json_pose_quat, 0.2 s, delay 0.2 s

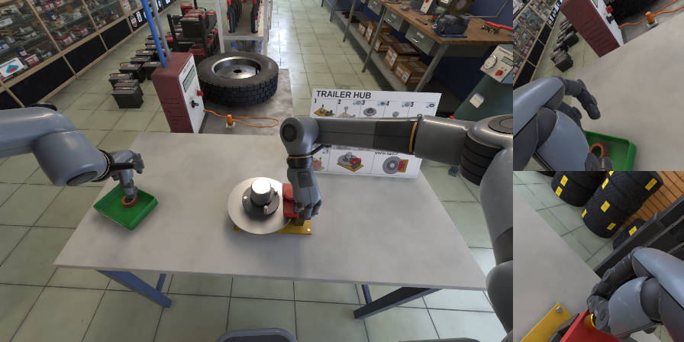R 432 -150 964, -1 1 -100, -99 -13 1, 0, tips 24 54 116, 25 60 126, 6 53 122, -13 42 57. L 487 302 1039, 1 1 -100, -97 -26 -2, 29, tips 18 -16 108, 27 -78 109, 6 -44 75, -13 -40 66. Head -2 49. Camera 123 -5 1482, 66 -2 -75, -4 -100 0
{"right": {"position": [0.432, -0.150, 0.964], "rotation": [0.002, 0.750, -0.661, -0.006], "gripper": 0.000, "thumb": [0.024, 0.054, 0.116], "index": [0.025, 0.060, 0.126], "middle": [0.006, 0.053, 0.122], "ring": [-0.013, 0.042, 0.057]}, "left": {"position": [0.487, 0.302, 1.039], "rotation": [0.006, -0.793, 0.610, -0.004], "gripper": 0.029, "thumb": [0.018, -0.016, 0.108], "index": [0.027, -0.078, 0.109], "middle": [0.006, -0.044, 0.075], "ring": [-0.013, -0.040, 0.066]}, "head": [-0.038, 0.851]}

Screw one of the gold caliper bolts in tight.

{"right": {"position": [0.441, -0.147, 0.964], "rotation": [-0.004, 0.749, -0.662, -0.003], "gripper": 0.027, "thumb": [0.015, 0.023, 0.124], "index": [0.026, 0.067, 0.124], "middle": [0.006, 0.070, 0.125], "ring": [-0.013, 0.040, 0.066]}, "left": {"position": [0.490, 0.304, 1.037], "rotation": [0.005, -0.793, 0.609, -0.003], "thumb": [0.018, -0.015, 0.108]}}
